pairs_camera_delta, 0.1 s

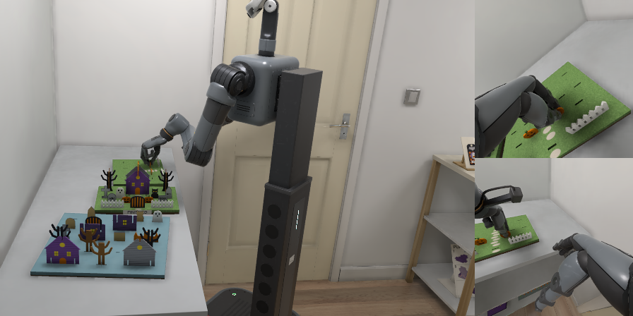R -200 -43 2242, -26 94 -21, -86 -13 49, 96, tips 17 -13 122, 29 106 123, 6 107 125, -18 107 121. L -390 17 2112, -14 94 32, 97 6 25, 0, tips 17 -39 123, 24 -52 125, 6 -52 124, -14 -42 57. Base. Camera 764, 9 -94 -32

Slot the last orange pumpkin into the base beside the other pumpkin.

R: position x=+0 y=+0 z=+0 rotation rx=+0.1 ry=+0.1 rz=+0.0 thumb thumb_x=+0 thumb_y=+0 thumb_z=+0 | L: position x=-1 y=+7 z=+2 rotation rx=+0.0 ry=+0.1 rz=-0.1 thumb thumb_x=+5 thumb_y=-28 thumb_z=-13 index index_x=-1 index_y=+17 index_z=-8 middle middle_x=+0 middle_y=+12 middle_z=-6 ring ring_x=+0 ring_y=+1 ring_z=+1 | base forward=+0 left=+0 turn_left=+0.0
